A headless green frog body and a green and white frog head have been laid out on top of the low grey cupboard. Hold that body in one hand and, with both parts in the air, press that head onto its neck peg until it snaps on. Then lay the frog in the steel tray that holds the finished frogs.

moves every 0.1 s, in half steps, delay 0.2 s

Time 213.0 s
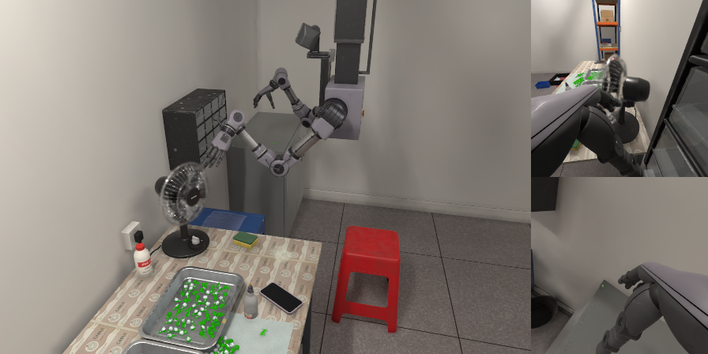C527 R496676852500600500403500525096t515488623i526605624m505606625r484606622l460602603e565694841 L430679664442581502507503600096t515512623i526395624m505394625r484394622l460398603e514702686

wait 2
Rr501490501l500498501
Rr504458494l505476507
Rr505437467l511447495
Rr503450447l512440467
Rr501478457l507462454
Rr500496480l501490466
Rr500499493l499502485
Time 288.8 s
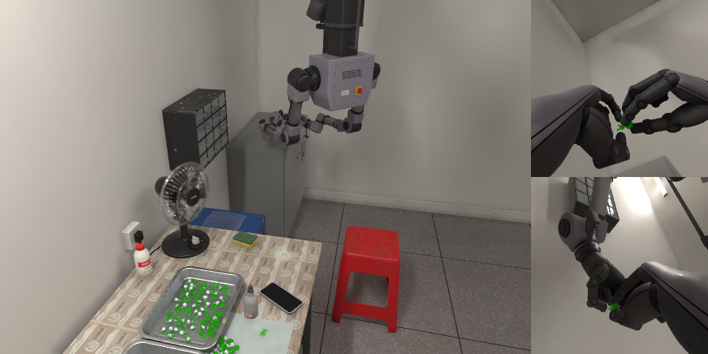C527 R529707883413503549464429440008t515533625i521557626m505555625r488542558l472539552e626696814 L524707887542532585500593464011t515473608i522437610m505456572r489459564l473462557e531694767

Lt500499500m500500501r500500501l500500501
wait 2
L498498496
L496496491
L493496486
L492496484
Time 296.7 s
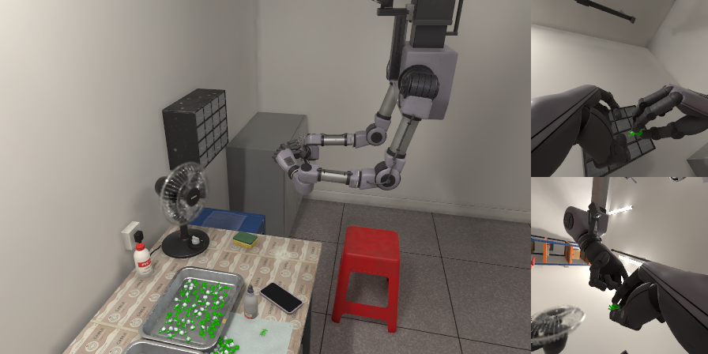C527 R516680668407503463524429434007t515534625i521557626m505555625r488542558l472539552e630669700 L513677658460532586528593478014t515474608i523433610m505456574r489460566l473462559e613670590

B508507508
B508507509
B508507509
B508507509
B508507509
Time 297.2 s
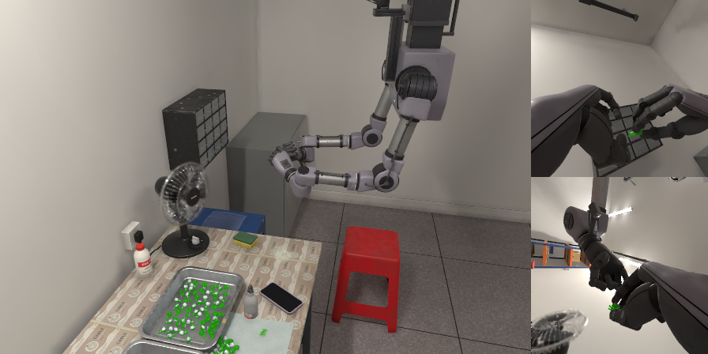C527 R510680660409503460526429435007t515534625i521557626m505555625r488542558l472539552e623669697 L508677651457532584529593479014t515474608i523433610m505456574r489460566l473462559e610670586

B508507509
B508507508
B507506508
B507506508
B507506508
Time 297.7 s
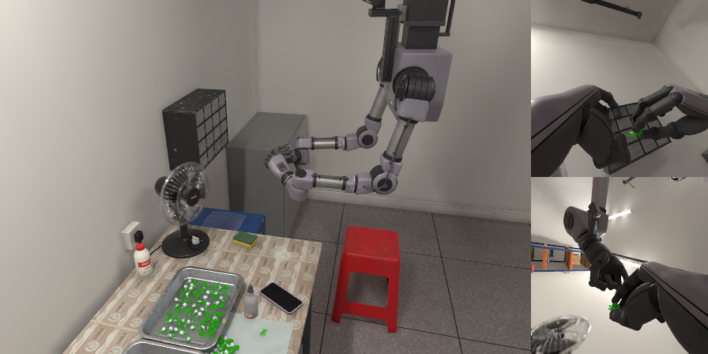C527 R505680653410503457529429436007t515534625i521557626m505555625r488542558l472539552e617669693 L503677643454532583529593480014t515474608i523433610m505456574r489460566l473462559e607670582

B506506507
B506505506
B505504505
B505504505
B504503504
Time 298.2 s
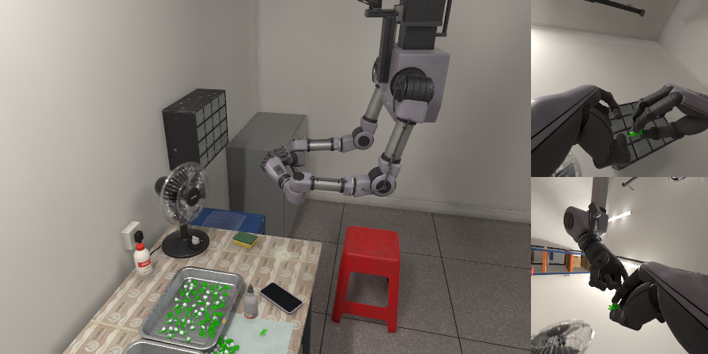C527 R501680646411503454530429436007t515534625i521557626m505555625r488542558l472539552e611669689 L499677636452532582530593480014t515474608i523433610m505456574r489460566l473462559e604670578

B503503503
B502502503
hold
hold
hold
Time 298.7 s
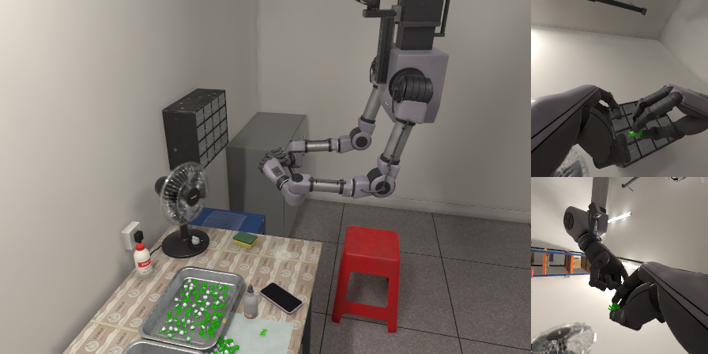C527 R499680643412503453531429437007t515534625i521557626m505555625r488542558l472539552e608669687 L497677633451532581530593481014t515474608i523433610m505456574r489460566l473462559e603670576

B501501501
hold
hold
B501501501
B502501502
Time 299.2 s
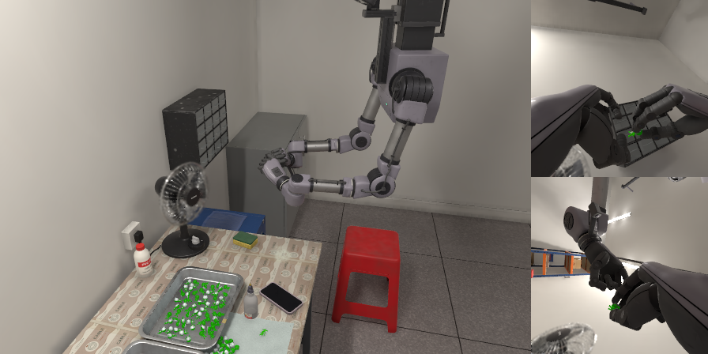C527 R498680642412503453531429437007t515534625i521557626m505555625r488542558l472539552e608669687 L496677632451532581530593481014t515474608i523433610m505456574r489460566l473462559e603670576

B502501502
B502502502
B502502502
B502502503
B502502503
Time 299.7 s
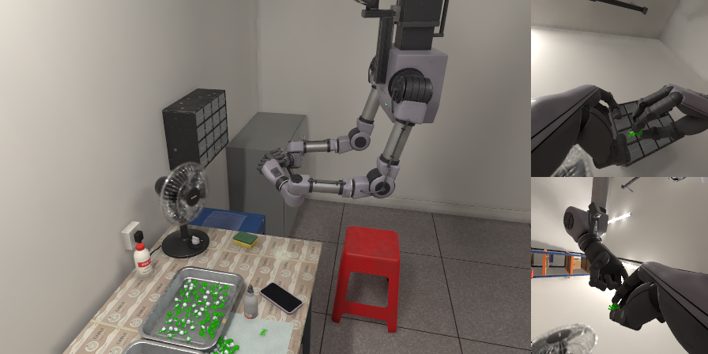C527 R497680641412503452532429437007t515534625i521557626m505555625r488542558l472539552e607669686 L495677631450532581530593481014t515474608i523433610m505456574r489460566l473462559e603670575

B503503503
B503503503
B503503504
B504503504
B504503504
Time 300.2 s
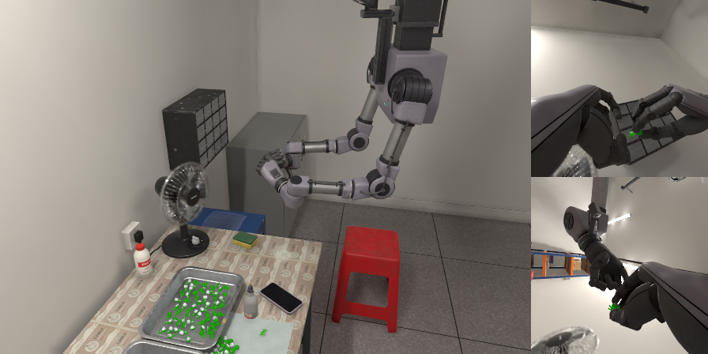C527 R496680638413503451533429437007t515534625i521557626m505555625r488542558l472539552e605669685 L494677628449532580530593481014t515474608i523433610m505456574r489460566l473462559e602670573

B504503504
B503503504
B504503504
Rt501510497m500499500 B504503504
B504504504
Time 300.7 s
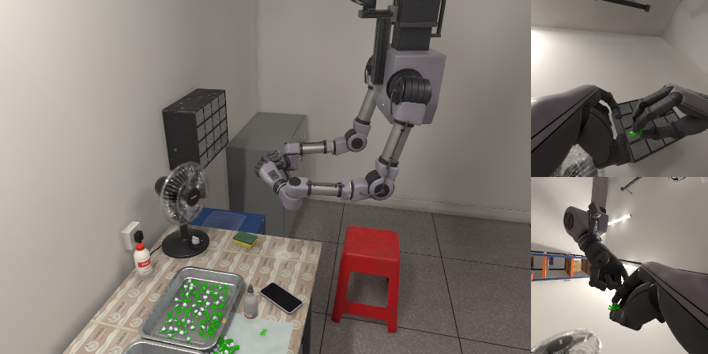C527 R494680634414503450534429438007t515534625i521557626m505555625r488542558l472539552e602669683 L492677624448532579531593482014t515474608i523433610m505456574r489460566l473462559e601670571

B504504504
B504504505
B504503505
B504503505
Rm500497498 B504503504
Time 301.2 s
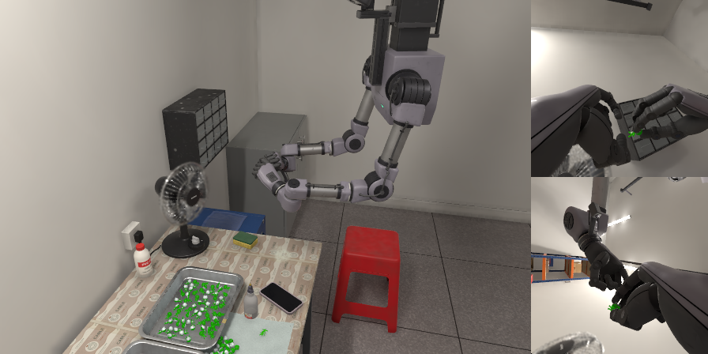C527 R491680630414503448535429439007t514534625i521557626m505556626r488542558l472539552e599669680 L490677620447532578531593482014t515474608i523433610m505456574r489460566l473462559e599670569

B504504504
B504504504
B504503504
B504503504
B504503504
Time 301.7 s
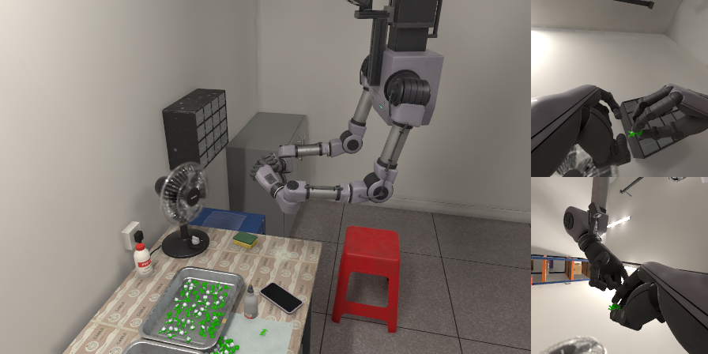C527 R489680626415503447536429439007t514534625i521557626m505555625r488542558l472539552e595669678 L488677616446532577531593483014t515474608i523433610m505456574r489460566l473462559e598670566

B503503504
B503503504
B503503504
B503503503
B503502503
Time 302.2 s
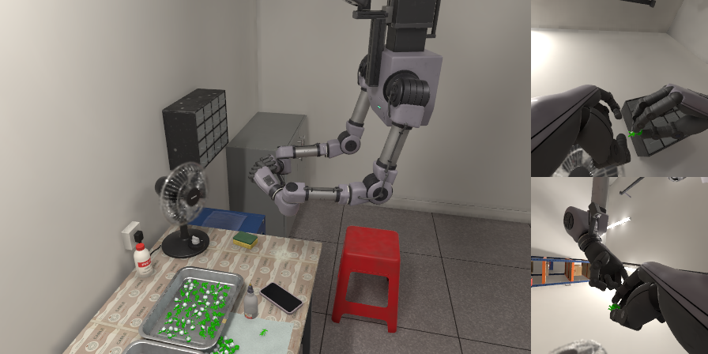C527 R487680622416503446536429440007t514534625i521557626m505555625r488542558l472539552e593669676 L486677612444532577532593483014t515474608i523433610m505456574r489460566l473462559e597670564

B503502503
B502502503
B502502502
B502502502
hold
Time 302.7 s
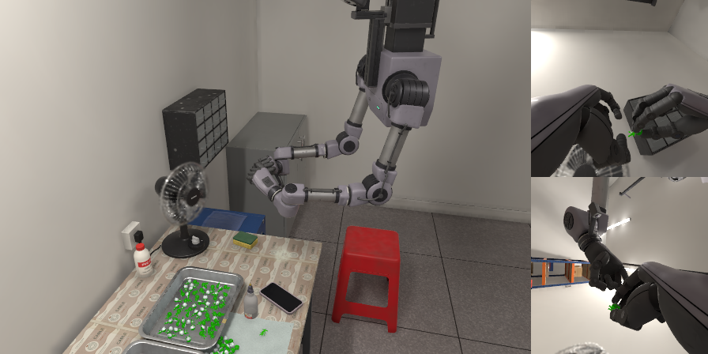C527 R486680619417503445537429440007t514534625i521557626m505555625r488542558l472539552e591669674 L484677609443532576532593484014t515474608i523433610m505456574r489460566l473462559e596670563

B501501502
hold
B501501501
hold
hold
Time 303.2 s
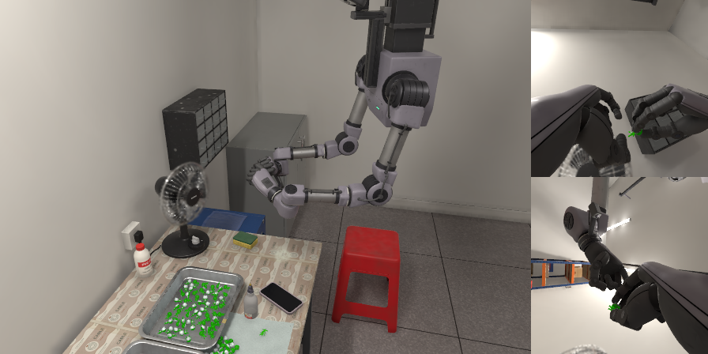C527 R485680618417503444538429440007t514534625i521557626m505555625r488542558l472539552e590669673 L484677608443532575532593484014t515474608i523433610m505456574r489460566l473462559e596670562

B503502503
B508506508
B509508510
B506505506
Rt503510497m500498499
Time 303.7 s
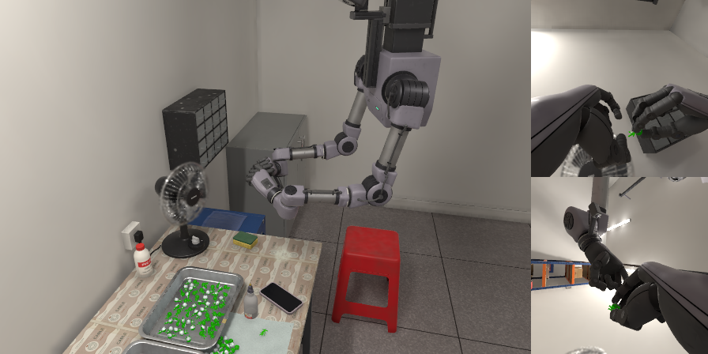C527 R484680615418503443538429441007t514534625i521557626m505555625r488542558l472539552e587669672 L483678605442532575532593485014t515474608i523433610m505456574r489460566l473462559e595670560

B500501501
B501502502
B503502503
B504503504
B504504505
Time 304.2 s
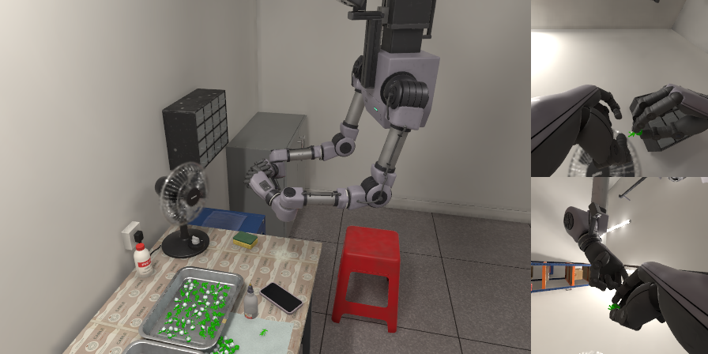C527 R482680611419503442539429441007t515534625i521558626m505555625r488542558l472539552e585669669 L481678601441532574532593485014t515474608i523433610m505456574r489460566l473462559e594670558

B505504505
B506505506
B506505507
B506506507
B507506507
